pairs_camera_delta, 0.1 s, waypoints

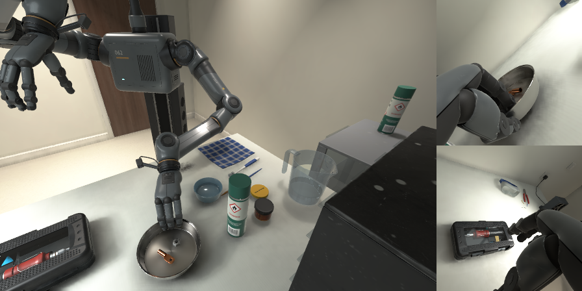R -407 -120 473, -1 85 52, -17 51 -84, 96, tips 17 -13 122, 29 106 124, 6 107 125, -18 107 121. L -138 209 533, 8 98 15, -19 -14 97, 4, tips 17 -37 124, 24 -58 125, 6 -56 125, -14 -62 121. Camera 489, 1 -85 -52

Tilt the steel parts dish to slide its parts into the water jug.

R: position x=+0 y=+0 z=+0 | L: position x=+0 y=-2 z=+0 rotation rx=-1.5 ry=+0.1 rz=-0.2 grip=-3 thumb thumb_x=+1 thumb_y=-6 thumb_z=-2 index index_x=+0 index_y=+2 index_z=-2 middle middle_x=+0 middle_y=+2 middle_z=-2 ring ring_x=+0 ring_y=+0 ring_z=+0
